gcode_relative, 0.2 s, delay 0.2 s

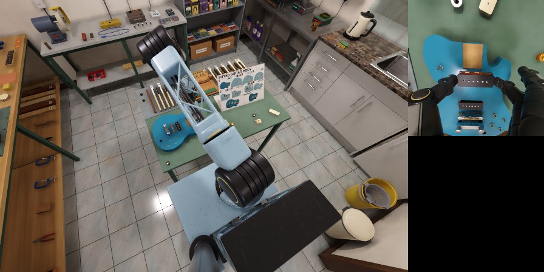R 692 -101 100, -2 0 -100, -100 3 2, 77, tips 0 -52 176, 30 97 174, 0 49 178, -30 108 170. Camera -1 174 1117, 43 -23 -87, -48 -88 0

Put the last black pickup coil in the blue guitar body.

G91 G1 X1.0 Y1.7 Z-9.1 A0.0 B0.0 C0.0 S62.4
